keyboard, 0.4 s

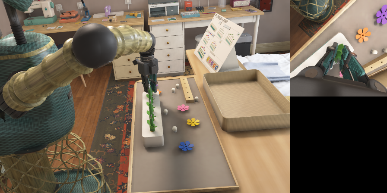R -28 577 1105, 0 100 0, 82 0 57, 16. Base. Camera 673, -4 49 87, 100 9 0

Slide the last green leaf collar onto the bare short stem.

> f1 s1 z16
